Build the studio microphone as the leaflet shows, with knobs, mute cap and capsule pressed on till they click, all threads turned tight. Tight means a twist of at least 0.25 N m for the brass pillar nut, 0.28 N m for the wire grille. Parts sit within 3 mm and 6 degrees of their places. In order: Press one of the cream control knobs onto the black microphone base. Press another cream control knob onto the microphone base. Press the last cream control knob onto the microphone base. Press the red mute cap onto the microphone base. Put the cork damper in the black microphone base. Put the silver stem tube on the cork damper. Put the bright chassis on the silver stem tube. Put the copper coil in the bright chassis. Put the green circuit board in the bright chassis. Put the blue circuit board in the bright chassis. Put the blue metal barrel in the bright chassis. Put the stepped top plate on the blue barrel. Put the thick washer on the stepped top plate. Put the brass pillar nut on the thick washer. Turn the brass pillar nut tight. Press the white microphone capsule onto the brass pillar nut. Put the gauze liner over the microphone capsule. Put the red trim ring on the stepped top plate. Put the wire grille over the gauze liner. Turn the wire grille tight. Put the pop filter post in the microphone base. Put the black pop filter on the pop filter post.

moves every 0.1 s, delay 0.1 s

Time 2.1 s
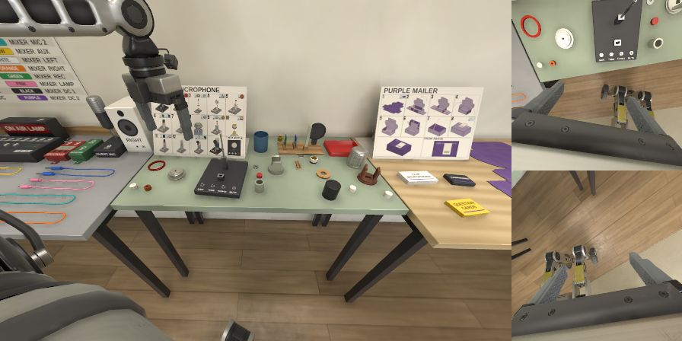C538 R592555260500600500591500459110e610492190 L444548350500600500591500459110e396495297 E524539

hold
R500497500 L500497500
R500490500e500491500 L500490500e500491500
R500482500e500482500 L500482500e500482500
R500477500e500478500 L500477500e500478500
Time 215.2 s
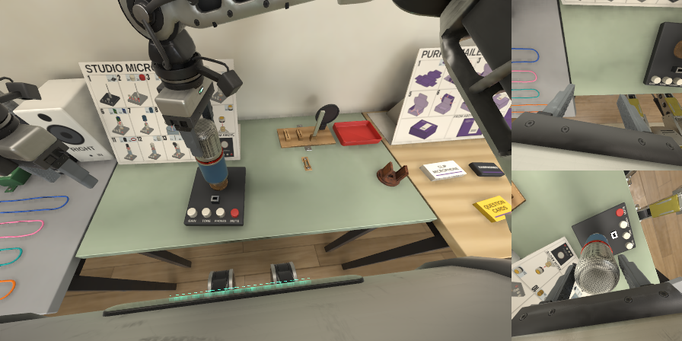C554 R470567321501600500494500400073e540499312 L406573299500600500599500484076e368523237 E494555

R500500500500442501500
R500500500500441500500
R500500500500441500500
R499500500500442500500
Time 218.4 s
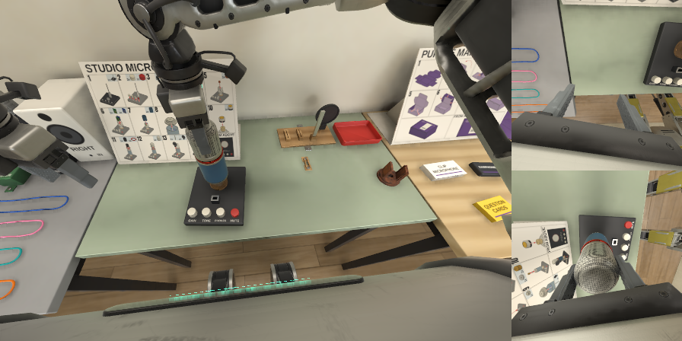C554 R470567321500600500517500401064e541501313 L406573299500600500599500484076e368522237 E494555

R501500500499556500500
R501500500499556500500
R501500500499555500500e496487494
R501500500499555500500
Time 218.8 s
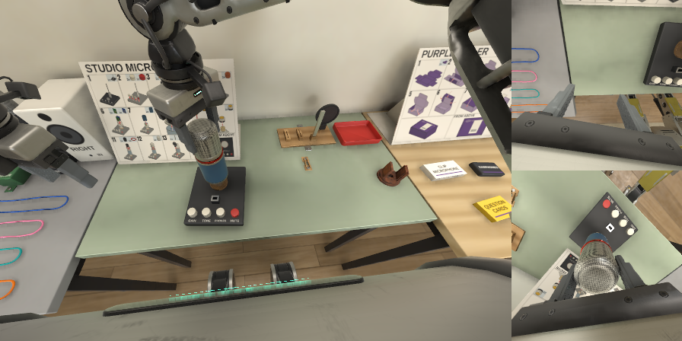C554 R470567321500600500446500416064e540497311 L406573299500600500599500484076e368522237 E494555

R501500500499555500500
R501500499499555500500
R501500499499556500500
R500500499499556500500
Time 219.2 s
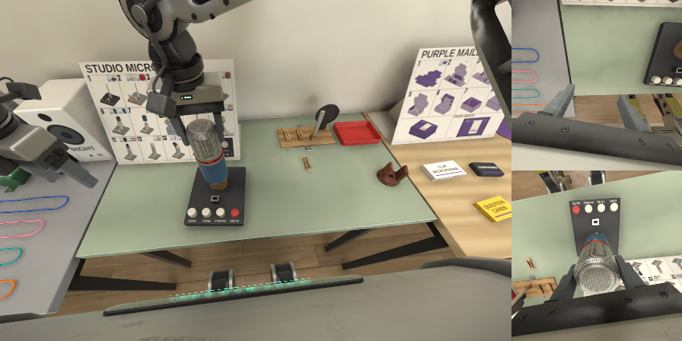C554 R470567321500600500401500483064e538491308 L406573299500600500599500484076e368522237 E494555

R500500499500555500500
R500500500500555500500e492485488
R500500500500555500500
R500500500500555500500
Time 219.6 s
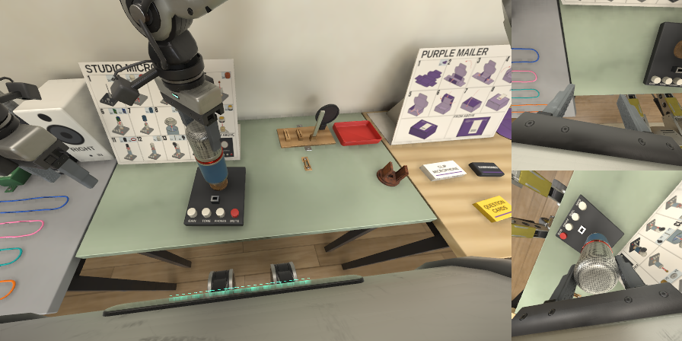C554 R470567321500600500422500562064e535486304 L406573299500600500599500484076e368523237 E494555

R500500500500551500500
R500500500500532500500
R500500500500512500500
hold
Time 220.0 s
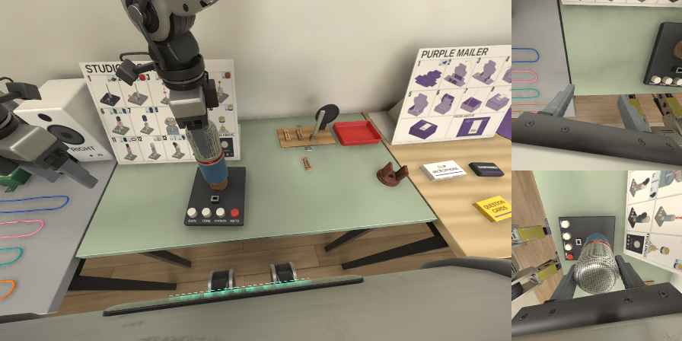C554 R470567321499600500480500598064e532481299 L406573299500600500599500484076e368522237 E494555

hold
R500500500500499500510
hold
hold
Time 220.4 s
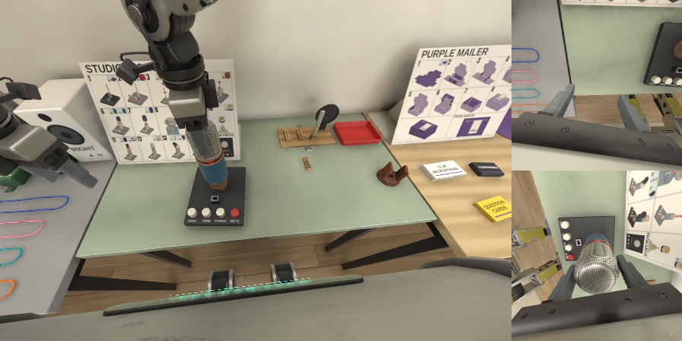C554 R470567321499600500481500598069e532481299 L406573299500600500599500484076e368522237 E494555

hold
R500500500500496500500
R500500500500476500500
R500500500500454500500
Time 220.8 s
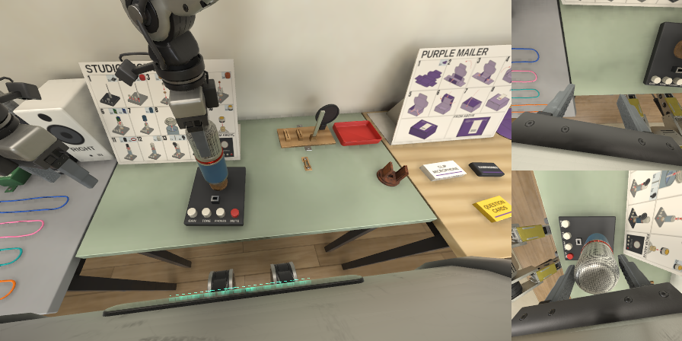C554 R470567321499600500473500596074e532481299 L406573299500600500599500484076e368523237 E494555

R500500500500444500500
R500500500500442500500
R500500500500442500500
R500501500500442500500
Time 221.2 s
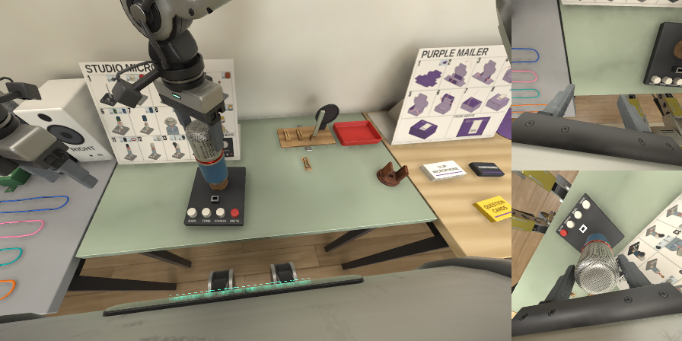C554 R470567321500600499411500545074e536487305 L406573299500600500599500484076e368523237 E494555

R500500500500442500500e505512508
R500500500500442500500
R500500500500442501500
R500501500500442501500
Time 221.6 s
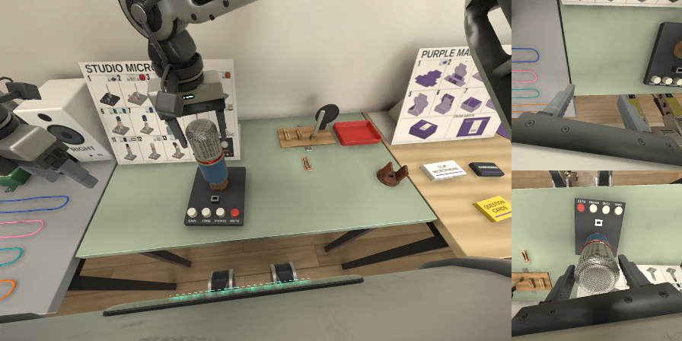C554 R470567321501600499408500460074e538493309 L406573299500600500599500484076e368523237 E494555

R500500500500442500500
R500500500500442500500e502510505
R500500500500442500500
R500500500500441500500
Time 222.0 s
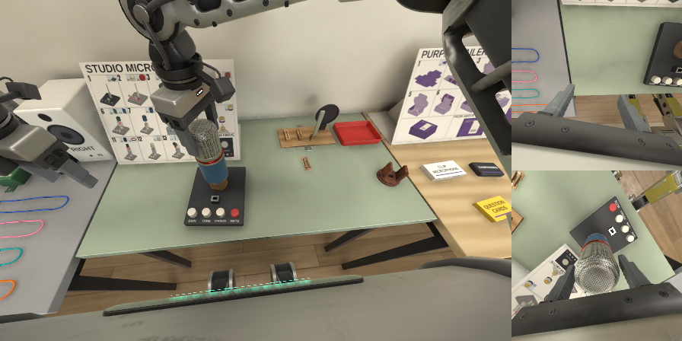C554 R470567321501600500472500404074e540498312 L406573299500600500599500484076e368523237 E494555

R500500500500441501500
R500500500500442501500
R500500500500442500500
R500500500500442500500e501506502
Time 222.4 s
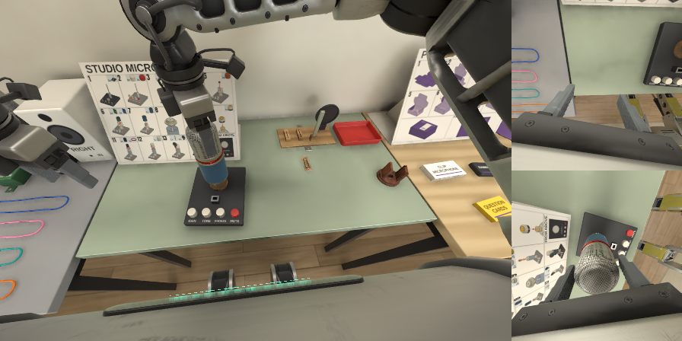C554 R470567321500600500548500412074e541503314 L406573299500600500599500484076e368523237 E494555

R500501500500442500500
R500500500500442500500
R500500501500442500500
R500500501500442500500
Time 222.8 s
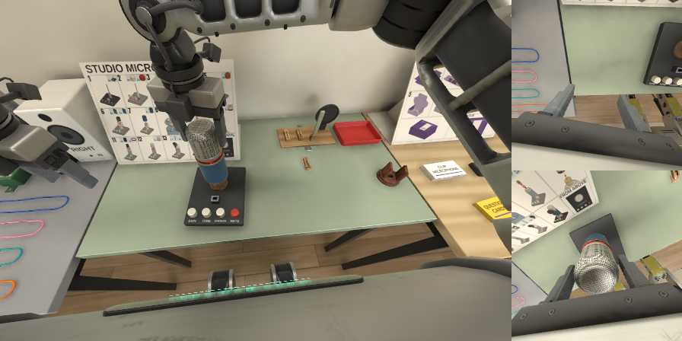C554 R470567321500600500600500491074e542507315 L406573299500600500599500484076e368523237 E494555

R500500500500442500500
R500500499500442500500
R500500500500441501500e501504501
R500500500500444500500
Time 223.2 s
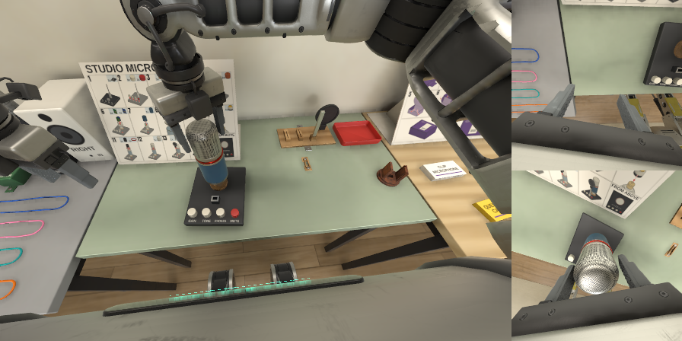C554 R470567321500600500578500563074e542511316 L406573299500600500599500484076e368523237 E494555

R500500500501460500500
R499500500500476500485
R500500500500489500500
hold
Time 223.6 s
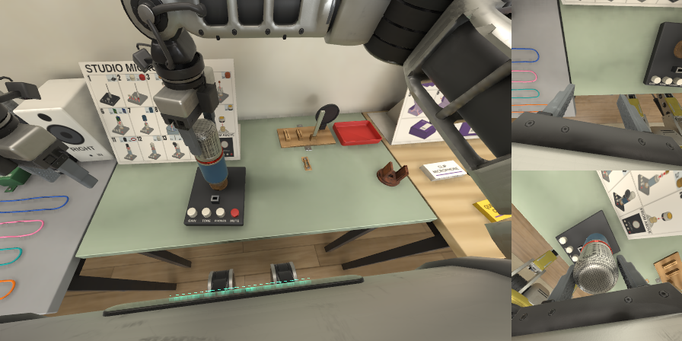C554 R470567321500600500524500597063e542512316 L406573299500600500599500484076e368522237 E494555

hold
R500500501500504500500
R500500501500523500500
R500501501500543500500
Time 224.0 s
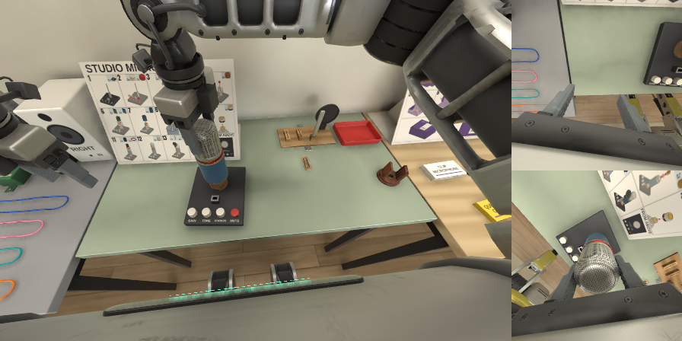C554 R470567321500600500530500596063e542512316 L406573299500600500599500484076e368522237 E494555

R500501501500552500500
R501500501500554500500
R501501501500554500500
R501501501500554500500e499491498
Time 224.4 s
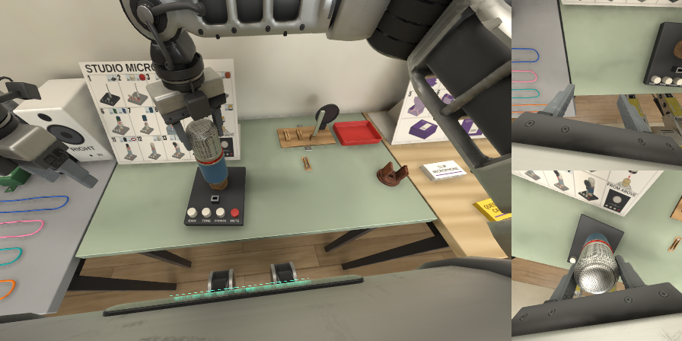C554 R470567321500600501588500548063e542510316 L406573299500600500599500484076e368522237 E494555

R501500501500554500500
R501500501500554500500
R501500501500554500500
R501500500500554500500
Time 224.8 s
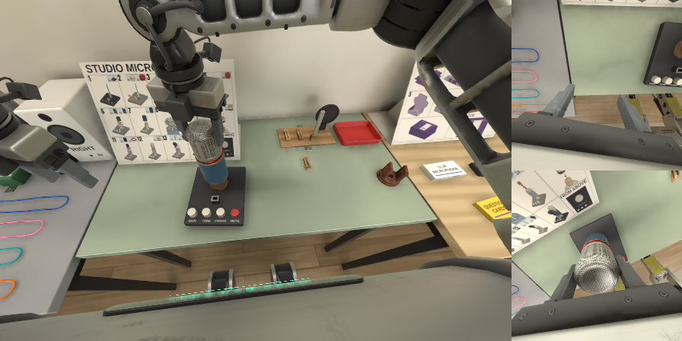C554 R470567321500600501595500470063e542507315 L406573299500600500599500484076e368522237 E494555

R501500500499554500500e498490497
R501501500499550500500
R501500500500532500500
R501500500500513499500
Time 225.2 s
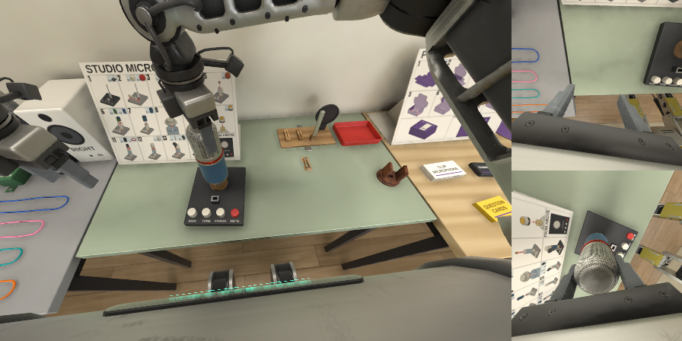C554 R470567321500600500556500417063e541503314 L406573299500600500599500484076e368523237 E494555

hold
R500500500
R500500500500502500510
R500500500500502500509
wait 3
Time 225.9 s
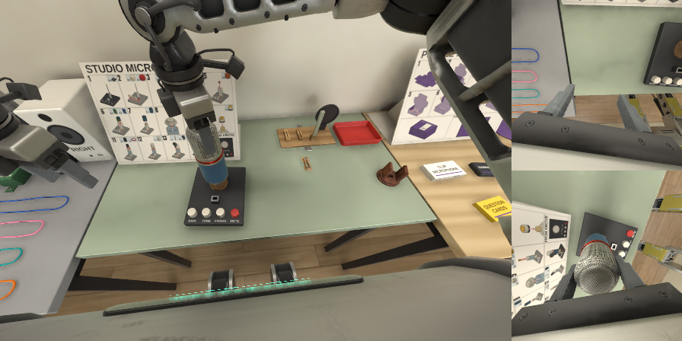C554 R470567321501600500548500412063e541503314 L406573299500600500599500484076e368523237 E494555

hold
R500498500
R500489500
R500478500
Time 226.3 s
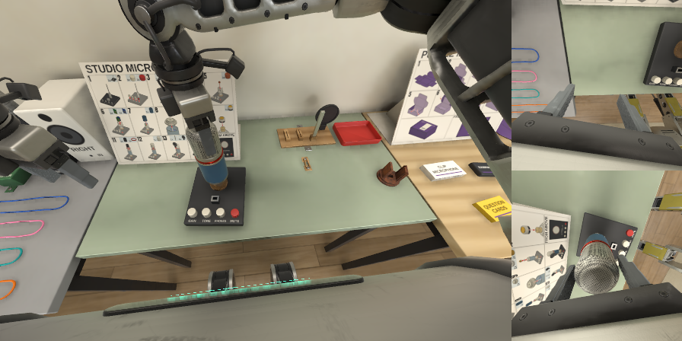C554 R470566321501600500547500412072e541503314 L406573299500600500599500484076e368523237 E494555

R500471500
R502470501500499500500
R515477509501494499500
R530486519503488498500
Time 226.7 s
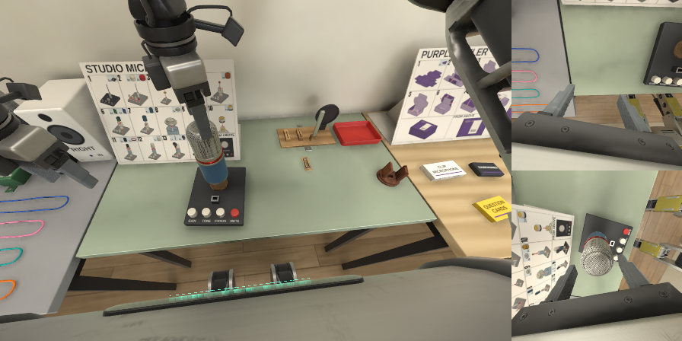C554 R470556321500600500547500412072e542498312 L406573299500600500599500484076e368523237 E494555

R542493526505483498500
R549497530506480497500
R552500532506479496500e543501498
R552501532506479496462e543502495
